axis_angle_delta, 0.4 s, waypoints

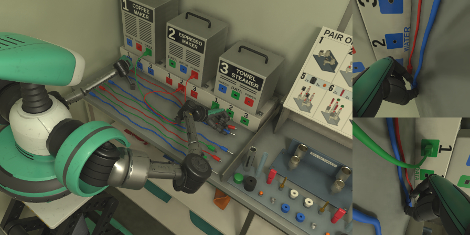R 621 -296 12, 12 -76 -64, 99 16 0, 3, tips 15 35 125, 15 62 127, 6 44 74, -10 40 66, -21 39 59. L 633 349 12, 2 77 -64, -100 2 -1, 2, tips 15 -35 124, 16 -59 126, 6 -44 73, -10 -40 65, -21 -39 59. Base. Camera -243 -651 983, 58 41 -71, 61 -79 4

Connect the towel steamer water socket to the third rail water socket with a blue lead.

right position: -0.1 -0.1 0.3; rotation: 0.21 0.91 -0.37 0.4; gripper: 0.1; thumb: 0.3 2.4 -1.0; index: 0.5 -2.7 -1.2; middle: 0.0 0.0 -0.5; ring: 0.0 0.0 -0.5; little: 0.1 0.0 -0.4
left position: -0.1 0.0 0.4; rotation: -0.20 0.94 0.26 0.3; gripper: 0.0; thumb: 0.3 -2.4 -1.0; index: 0.5 2.6 -1.2; middle: 0.1 0.0 -0.4; ring: 0.0 0.0 -0.4; little: 0.1 0.0 -0.4
base: 0.0 0.0 0.0
